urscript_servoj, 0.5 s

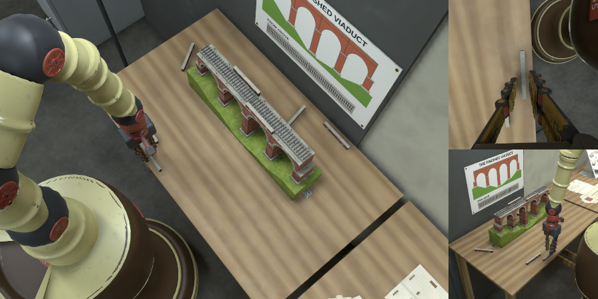R joints -24 1 51 117 -1 10 -63, 331 131 59, 0 0 -100, -100 4 0, 22. Torso joints 258. Base. Camera 223 -429 1298, 22 31 -93, 78 -63 -3
servoj([-0.4115, 0.0196, 0.8949, 2.0439, -0.0105, 0.1759, -1.1057])
rq_move(212)
set_torso([0.258])
set_base([0.000, 0.000, 0.0000])

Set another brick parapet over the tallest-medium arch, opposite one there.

servoj([-0.4114, 0.0695, 0.9275, 2.0076, -0.0077, 0.1305, -1.1085])
set_base([0.000, 0.000, 0.0003])
